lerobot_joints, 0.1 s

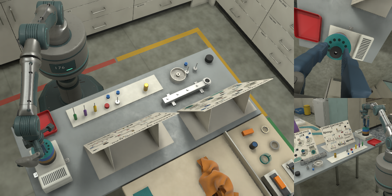R joints 12 53 50 0 77 67, 741 -145 183, 0 0 -100, 98 19 0, 43. Torso joints 199. Base. Camera 1268 51 1444, -46 22 -86, 28 96 9
{"j1.pos": 11.5, "j2.pos": 52.8, "j3.pos": 50.0, "j4.pos": 0.0, "j5.pos": 77.0, "j6.pos": 67.3, "grip.pos": 47, "t1.pos": 199.1, "forward.pos": 0.0, "left.pos": 0.0, "turn_left.pos": 0.0}

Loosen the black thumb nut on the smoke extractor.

{"j1.pos": 12.4, "j2.pos": 53.1, "j3.pos": 49.7, "j4.pos": 0.0, "j5.pos": 76.9, "j6.pos": 96.5, "grip.pos": 47, "t1.pos": 199.1, "forward.pos": 0.1, "left.pos": 0.0, "turn_left.pos": 0.0}
